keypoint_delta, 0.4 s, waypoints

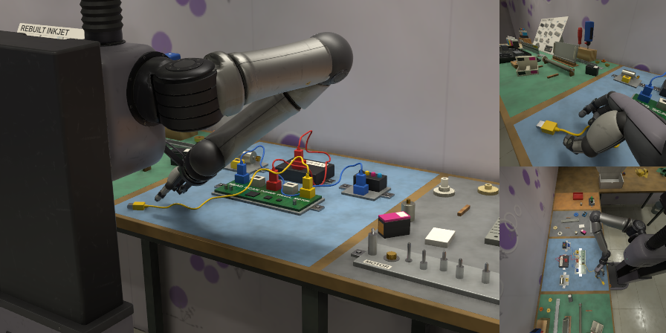R -196 572 1530, -68 71 18, 25 0 97, 23, tips 13 15 104, 13 64 105, 5 37 62, -8 34 55. Base. Camera 611, -1 32 95, 100 3 0

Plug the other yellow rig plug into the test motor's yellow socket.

R472512514500500488491500481t500504500i500496500m500499500r500500499 B500500500
